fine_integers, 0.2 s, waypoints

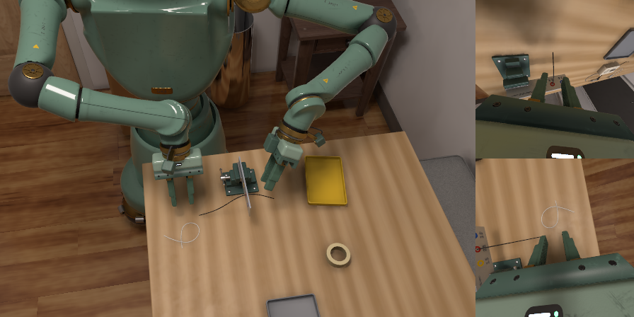R 505 82 825, 45 8 -89, 17 -99 -1, 30. L 469 286 855, 47 -35 -81, 88 16 44, 28. Camera 1094 193 1808, -59 2 -81, 0 100 2
50525,8224,82521,-29987,-2563,-7246,2976,46886,28625,85458,17166,18414,812,2802

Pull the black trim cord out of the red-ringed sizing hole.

50536,8236,82531,-29983,-2565,-7249,2976,48144,27208,83163,17165,18415,804,2483
